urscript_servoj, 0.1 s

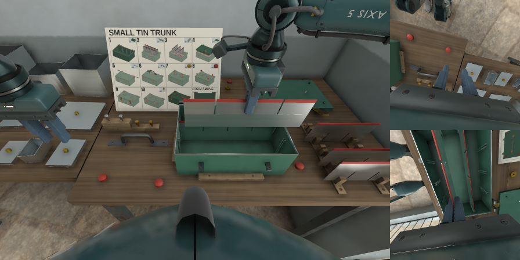R joints 110 36 -101 104 -74 87 -24, 436 -131 1004, 0 0 -100, 100 0 0, 2. L joints -28 116 31 124 109 -78 45, 354 308 990, 0 0 -100, 0 100 0, 30. Torso joints 360. Base. Head 0 48. Camera 108 0 1286, 67 0 -74, 0 -100 0
servoj([1.9255, 0.6335, -1.7664, 1.8234, -1.2952, 1.5229, -0.4113]) # right
rq_move(251) # right
servoj([-0.4842, 2.0266, 0.5385, 2.1700, 1.9097, -1.3557, 0.7907]) # left
rq_move(185) # left
set_torso([0.360])
set_base([0.000, 0.000, 0.0000])
set_head([0.0000, 0.8395])

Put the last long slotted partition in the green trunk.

servoj([1.9130, 0.5861, -1.7710, 1.8308, -1.2996, 1.4930, -0.3606]) # right
rq_move(255) # right
servoj([-0.4850, 2.0276, 0.5390, 2.1708, 1.9101, -1.3548, 0.7919]) # left
set_head([0.0011, 0.8385])
